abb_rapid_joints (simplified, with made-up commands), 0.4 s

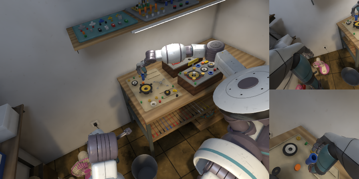R joints 132 39 -97 82 64 -64 58, 960 -209 72, 0 0 -100, 99 -13 0, 50, tips 21 22 153, 33 93 154, 9 93 155. L joints 39 82 40 129 88 -99 33, 513 456 293, 0 0 -100, -100 0 0, 119, tips 21 14 152, 30 -130 154, 6 -130 154. Torso joints 270. Base. Camera 130 503 944, 59 -42 -69, -69 -71 -16
T_ROB_R: MoveAbsJ [132.4,39.4,-97.2,82.1,64.4,-64.2,57.5], v10, fine, tool0;
T_ROB_R: g_MoveTo 50.4;
T_ROB_R: Set_thumb [21.1,22.1,153.2];
T_ROB_R: Set_index [33.5,93.0,154.2];
T_ROB_R: Set_middle [9.4,93.0,154.6];
T_ROB_L: MoveAbsJ [39.2,81.5,40.4,128.8,88.1,-98.8,33.5], v10, fine, tool0;
T_ROB_L: g_MoveTo 119.0;
T_ROB_L: Set_thumb [21.4,13.5,151.9];
T_ROB_L: Set_index [29.9,-129.6,153.6];
T_ROB_L: Set_middle [5.8,-130.1,154.5];
Set_torso [270.5];
Set_base [0.0,0.0,0.0];

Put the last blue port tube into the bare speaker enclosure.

T_ROB_R: MoveAbsJ [132.4,39.3,-97.3,82.1,64.4,-64.2,57.5], v10, fine, tool0;
T_ROB_R: g_MoveTo 40.0;
T_ROB_R: Set_thumb [21.1,27.1,153.2];
T_ROB_R: Set_index [33.5,89.0,154.2];
T_ROB_R: Set_middle [9.3,86.1,154.6];
Set_base [0.2,-0.1,0.0];
